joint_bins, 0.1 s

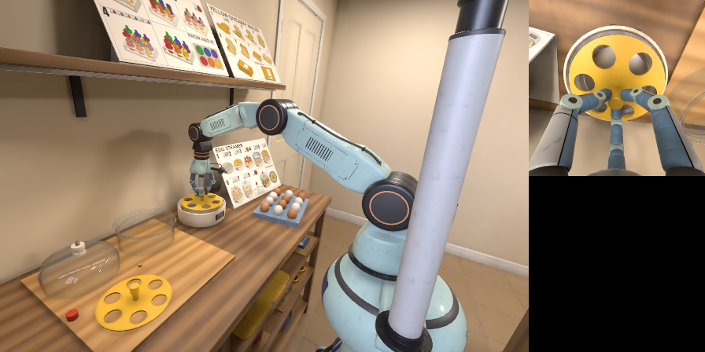R joints 6 56 53 0 67 -75, 667 -74 117, 1 -1 -100, 36 93 0, 16, tips 0 -17 146, 13 7 146, -14 7 146. Torso joints 317. Base. Camera 21 619 540, 43 -83 -34, -87 -49 8

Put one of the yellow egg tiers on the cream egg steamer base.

128 129 129 128 125 128 2 128 128 128 128 128 128 128 128 128 128 128 128 128
